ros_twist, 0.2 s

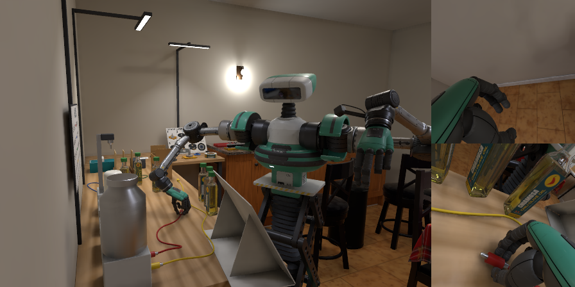R 257 -426 16, -6 0 -100, -56 83 4, 17, tips 15 30 125, 24 61 125, 6 61 125, -10 40 66, -22 39 60. L 445 375 355, 0 0 -100, -100 -3 0, 32, tips 15 -23 124, 24 -70 125, 6 -70 125, -10 -40 66, -22 -40 60. Base. Camera 1226 476 547, -80 -58 -15, -59 81 1

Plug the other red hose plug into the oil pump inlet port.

right_twist: {linear: {x: 0.000, y: 0.000, z: 0.000}, angular: {x: 0.00, y: 0.00, z: 0.00}}
right_gripper: {position: 0.000}
right_thumb: {thumb_x: 0.000, thumb_y: 0.006, thumb_z: 0.001}
right_index: {index_x: 0.000, index_y: -0.016, index_z: 0.001}
right_middle: {middle_x: 0.000, middle_y: -0.015, middle_z: 0.001}
right_ring: {ring_x: 0.000, ring_y: 0.000, ring_z: 0.000}
right_little: {little_x: 0.000, little_y: 0.000, little_z: 0.000}
left_twist: {linear: {x: 0.000, y: 0.000, z: 0.000}, angular: {x: 0.00, y: 0.00, z: 0.00}}
left_gripper: {position: 0.032}
left_thumb: {thumb_x: 0.000, thumb_y: 0.000, thumb_z: 0.000}
left_index: {index_x: 0.000, index_y: 0.000, index_z: 0.000}
left_middle: {middle_x: 0.000, middle_y: 0.000, middle_z: 0.000}
left_ring: {ring_x: 0.000, ring_y: 0.000, ring_z: 0.000}
left_little: {little_x: 0.000, little_y: 0.000, little_z: 0.000}
cmd_vel: {linear: {x: 0.000, y: 0.000}, angular: {z: 0.00}}
